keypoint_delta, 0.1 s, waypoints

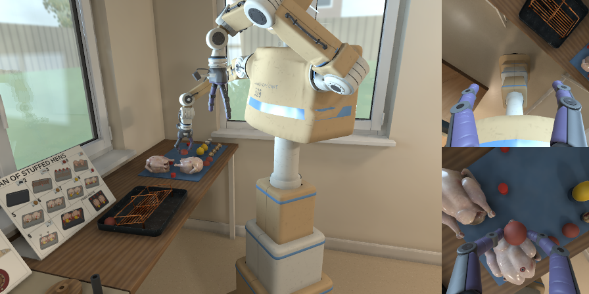R -225 548 1590, -15 97 19, 79 0 62, 36, tips 0 -27 145, 0 26 146. L -11 206 1009, 0 100 0, -41 0 91, 126, tips 0 75 146, 0 -74 147. Base. Camera 659, -1 32 95, 100 3 0

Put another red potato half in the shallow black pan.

R499500499512500511489500492t500513496i500481494 L500500500500500500500500500 B507505544
